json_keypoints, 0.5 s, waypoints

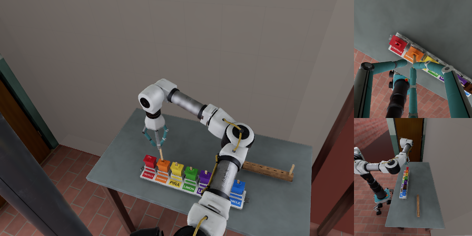R 561 -94 232, 1 3 -100, -39 -92 -3, 10, tips 0 -21 200, 6 4 199, -4 3 199. Base. Camera -189 -214 1131, 71 2 -70, -6 -99 -8
{"arm": {"points": [560.1, -98.2, 351.6, 566.9, -80.9, 232.1, 555.4, -108.1, 231.2], "thumb": [0.0, -21.5, 199.6], "index": [5.6, 3.5, 199.2], "middle": [-4.5, 3.1, 198.7]}, "base": [0.0, 0.0, 0.000]}

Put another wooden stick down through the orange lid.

{"arm": {"points": [559.8, -96.6, 306.0, 566.7, -80.0, 186.4, 555.2, -108.4, 185.7], "thumb": [0.0, -21.8, 199.7], "index": [-5.9, 1.9, 195.1], "middle": [6.9, 1.5, 194.7]}, "base": [-0.3, 0.5, 0.000]}
